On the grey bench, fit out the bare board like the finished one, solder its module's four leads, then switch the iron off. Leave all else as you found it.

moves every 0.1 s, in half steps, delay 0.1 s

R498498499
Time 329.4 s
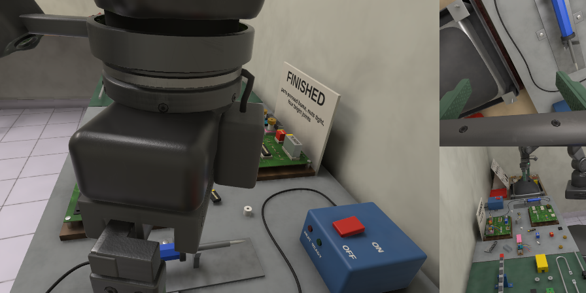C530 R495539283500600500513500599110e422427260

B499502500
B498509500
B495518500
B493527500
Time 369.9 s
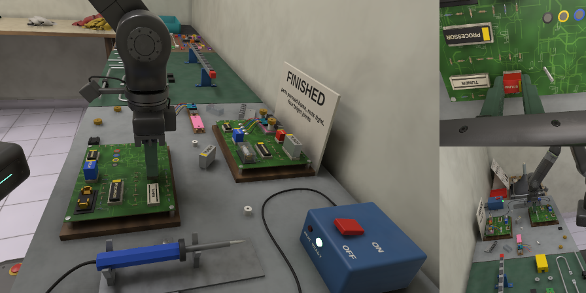C530 R473574359500600500477500597021e426435363

R498496499
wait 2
R498496499500500500510
R498496499500500500508
hold
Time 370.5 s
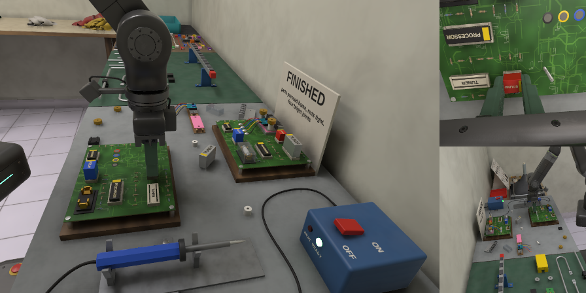C530 R473573359500600500477500597030e426435363

hold
R498484499500500500507
R498456499
R506432507500492500500
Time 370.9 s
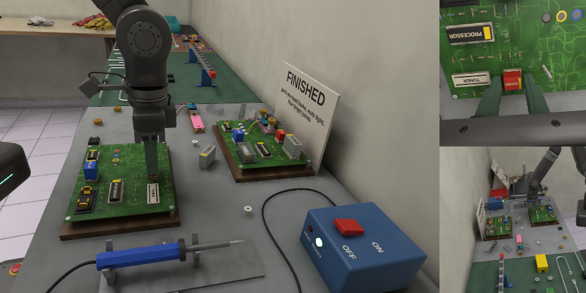C530 R473567359500600500477500597029e422433362

R520420521500478500500
R539434537500458500500
R558468555500440500500
R569494566500430500500
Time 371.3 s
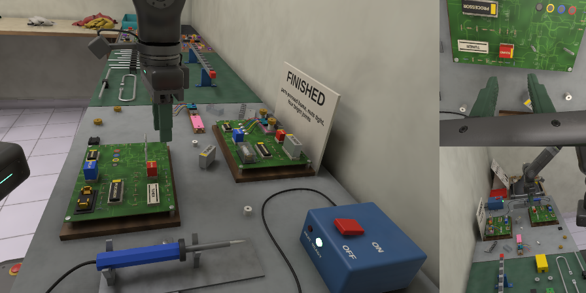C530 R484556368500600500443500582038e418430363

R570500568500426500500
R564514562500432500500
R555540552501442498500
R537558536503460499500
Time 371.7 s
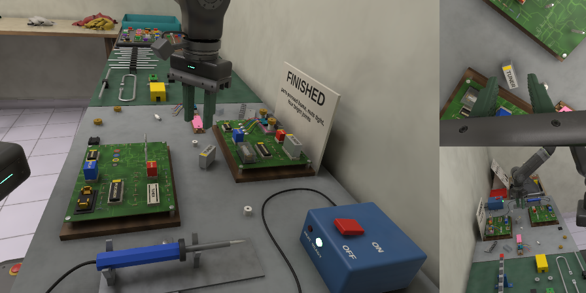C530 R496560380500600499413500550038e429438371

R515562517502480501500
R501546503
R499520497501500498500
hold
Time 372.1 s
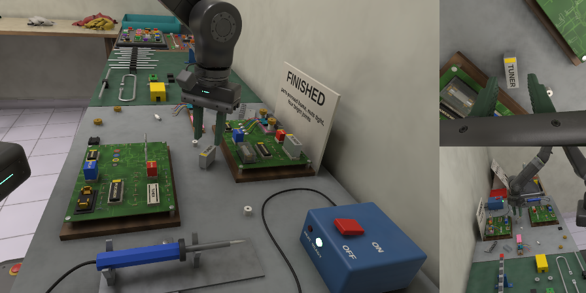C530 R499570383500600500409500542038e436444374

hold
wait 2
R496498499
hold
R496498499
